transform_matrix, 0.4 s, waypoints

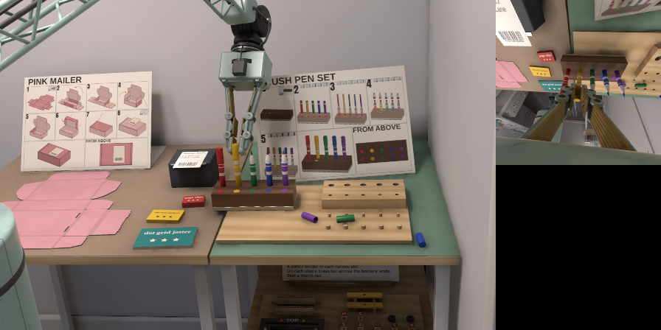R 768 -344 941, -61 8 -79, -14 -99 0, 15. Base. Camera -761 -641 1519, 91 16 -38, 14 -99 -9
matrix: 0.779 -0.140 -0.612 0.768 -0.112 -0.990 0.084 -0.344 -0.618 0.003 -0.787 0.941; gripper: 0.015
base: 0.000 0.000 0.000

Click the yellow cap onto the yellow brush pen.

matrix: 0.779 -0.140 -0.611 0.768 -0.112 -0.990 0.084 -0.344 -0.617 0.003 -0.787 0.930; gripper: 0.000
